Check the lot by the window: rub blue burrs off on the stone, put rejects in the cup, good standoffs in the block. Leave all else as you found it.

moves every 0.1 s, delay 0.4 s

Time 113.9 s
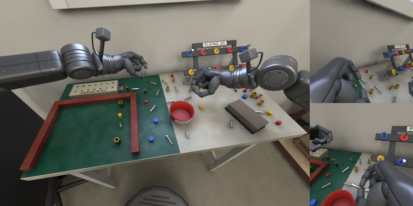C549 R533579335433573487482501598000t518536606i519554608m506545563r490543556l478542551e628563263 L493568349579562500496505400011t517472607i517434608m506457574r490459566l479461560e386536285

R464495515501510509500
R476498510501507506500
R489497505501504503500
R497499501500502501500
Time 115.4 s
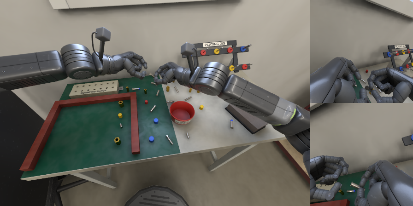C549 R500575348416554509511500599000t518536606i519554608m506545563r490543556l478542551e605573285 L493568349579561500496505400011t517472607i517434608m506457574r490459566l479461560e387536284

L502500499
L505503498
L509506497
L512509497
L512509497t500495500i501506500
L510506497
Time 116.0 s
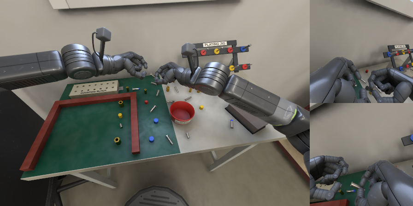C549 R500575348416554509511500599000t518536606i519554608m506545563r490543556l478542551e606573285 L493568349579561500496505400011t517472607i517434608m506457574r490459566l479461560e387536285

L506503498i501506500
Li500506500
Lt500499500i500506500
L501499499t500498500i501506500
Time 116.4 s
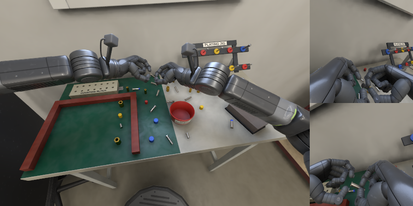C549 R500576348416554509511500599000t518536606i519554608m506545563r490543556l478542551e606573285 L497572349579562500496505400010t517471607i517435608m506457574r490459566l479461560e389538288

Lt500497500i501506499
Lt500500499i500502498l500500499
Lt501498498i501503497m500500498r500500498l500500498
Lt501495496i501505496m500500497r500500497l500500497
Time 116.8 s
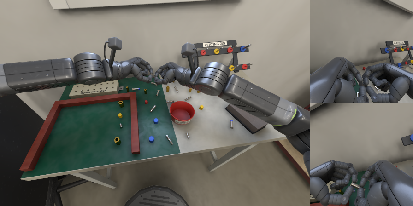C549 R500575348416554509511500599000t518536606i519554608m506545563r490543556l478542551e606573285 L499573349579561500496505400002t517467607i518443609m506457574r490459566l479461560e390539289

Rt500503499i500497498 L500498499t501495497m500500497
R500499499t499500500i500499500 L499498499t501494498i501506498m500500497r500500497l501500497
Rt500499500i500501500 L499497499m500500497r500500497
R500498499t500498500i500502500 Lm500500497l501500498
